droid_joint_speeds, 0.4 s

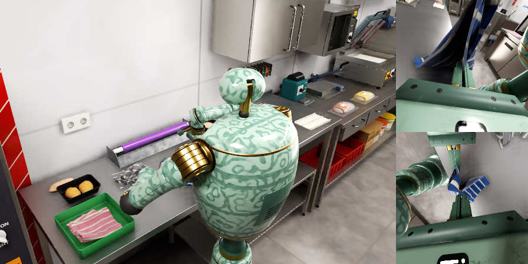R joints 73 26 -79 120 117 -124 -129, 339 -68 252, 5 1 -100, 99 -13 5, 1. L joints 38 28 -69 81 141 -65 -75, 343 -19 124, -28 -91 -31, -96 28 4, 3. Torso joints 569. Base. Camera -650 832 1105, 64 -59 -48, -67 -75 3

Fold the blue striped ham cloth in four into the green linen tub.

[0.04, 0.01, -0.03, 0.01, -0.01, 0.05, 0.27, 1.00, 0.03, 0.08, -0.03, 0.14, -0.11, 0.12, 0.11, 0.95, 0.000, 0.000, 0.000, 0.000]
